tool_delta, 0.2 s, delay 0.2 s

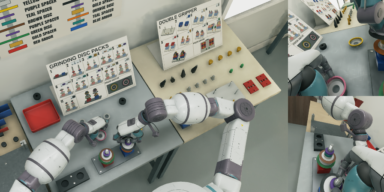R 98 1554 608, 6 98 -18, -100 6 -1, 14, tips 24 34 134, 26 80 136, 9 56 79. L -33 1667 679, 15 98 -9, -49 0 -87, 34, tips 23 -21 138, 24 -95 139, 9 -55 93. Base. Camera 1676, 10 87 48, 99 -11 0

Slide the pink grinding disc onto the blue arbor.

R492494487499499503512t500491501i499510499m500500507 L501500500500500500483t500489501i501511500m500501496 B500500500
